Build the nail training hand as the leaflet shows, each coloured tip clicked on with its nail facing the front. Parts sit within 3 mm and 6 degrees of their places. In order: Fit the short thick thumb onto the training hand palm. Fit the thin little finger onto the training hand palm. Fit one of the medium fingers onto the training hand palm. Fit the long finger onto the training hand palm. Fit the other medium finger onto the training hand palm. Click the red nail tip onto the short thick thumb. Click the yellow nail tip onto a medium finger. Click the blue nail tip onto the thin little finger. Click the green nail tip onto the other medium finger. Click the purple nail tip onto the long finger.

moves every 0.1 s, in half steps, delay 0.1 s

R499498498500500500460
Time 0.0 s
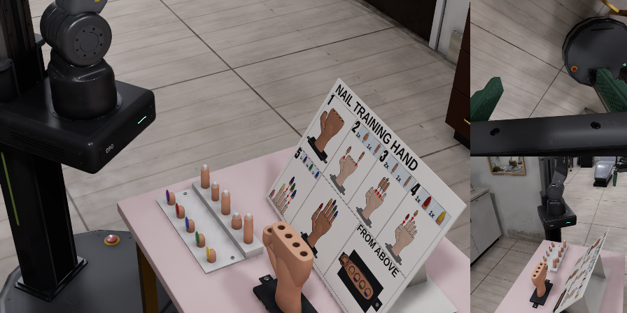C536 R504667665500600500454500411110e427576626

R499496488500504500460
R496492472500510500460
R494492447500514500500
R491496421500514500460
R492502402500514500462
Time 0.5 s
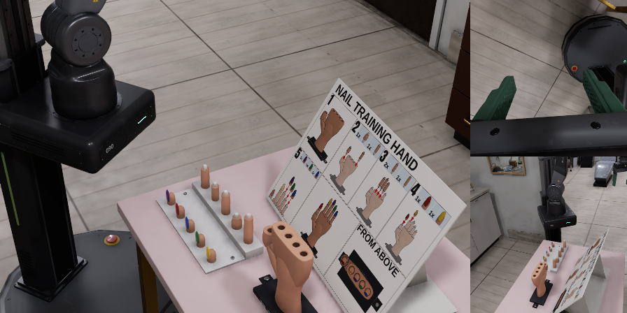C536 R504666657500600500447500415070e425576623

R490504393500514500500
R489504389500514500500
R489504389500514500500
R489506389497514500500
R491508388497514500500
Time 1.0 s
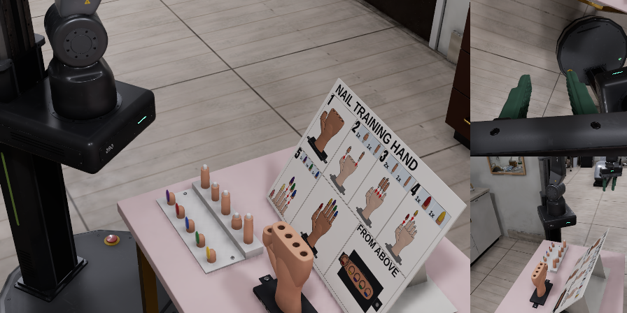C536 R501667627500600501436501423040e417574614

R489512389498514501500
R490514391498514501500
R490516391497514500500
R490518391499514498500
R490522391499514498500
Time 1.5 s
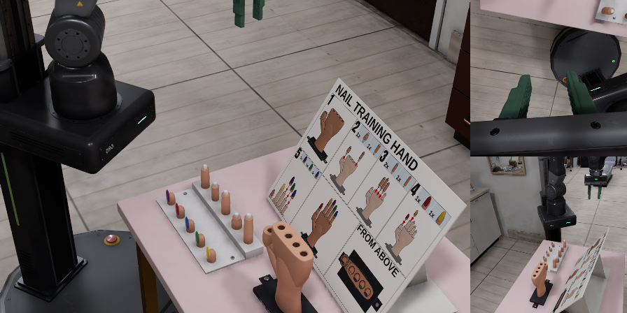C536 R499671597500600501426501432040e415574610

R492526392498514501500
R492530392498514501500
R491534395497514500500
R491540398497514500500
R492548399498514501500
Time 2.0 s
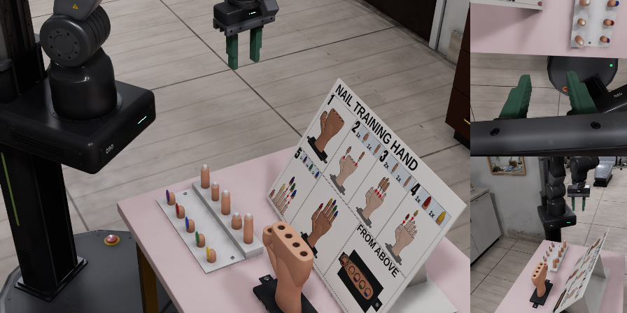C536 R496679568500600501418501443040e424575606

R492554402498514501500
R493562407497514500500
R493570417497510500500
R494578424
R495586435
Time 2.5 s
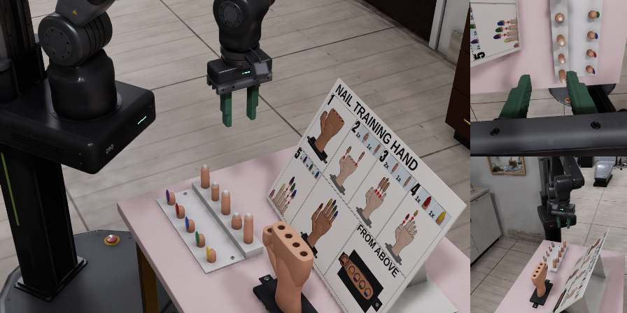C536 R494696542500600501412500453040e439580593

R496594447
R496598460
R496598472
R499584486
R499562496
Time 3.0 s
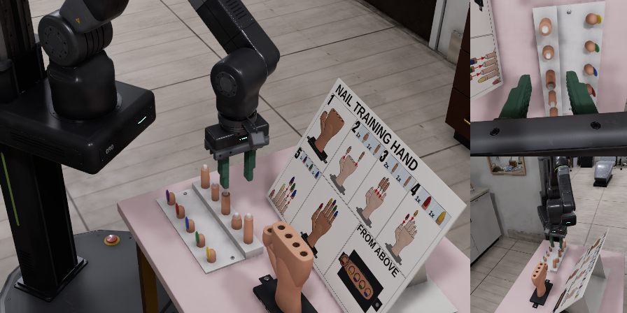C536 R493722530500600501412500453040e455591577

R497536500
R498514501
hold
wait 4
R497498502
hold
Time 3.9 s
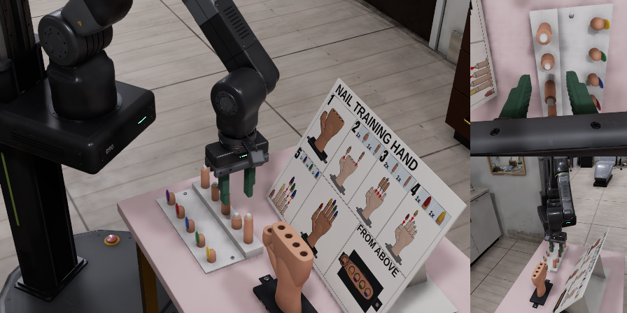C536 R494729530500600500412500453040e460595573

hold
R498500501
R501512502
R501528502
R501538502
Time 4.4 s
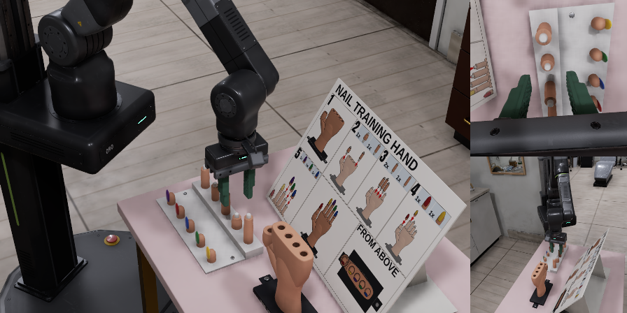C536 R494731530500600500412500453040e461596572

R500542503
R500544503
R498542501
R498538501
R498530501
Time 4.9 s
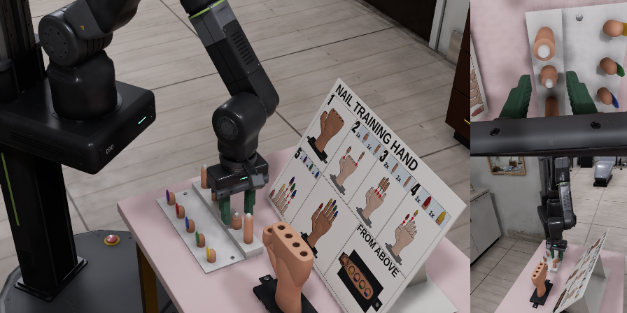C536 R494743530500600500412500453040e468603568

R501516502
hold
hold
R498498501500500500460
hold
hold
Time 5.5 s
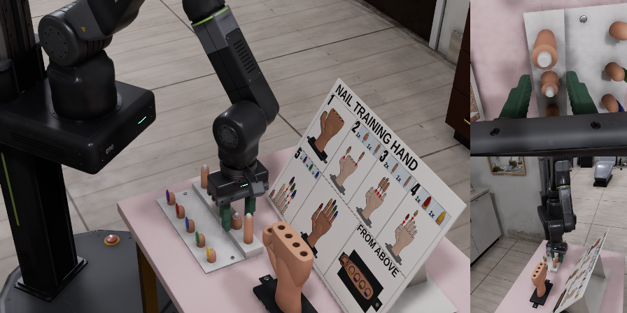C536 R494747530500600500412500453040e471606566

hold
hold
hold
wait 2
R498478501
R498454501
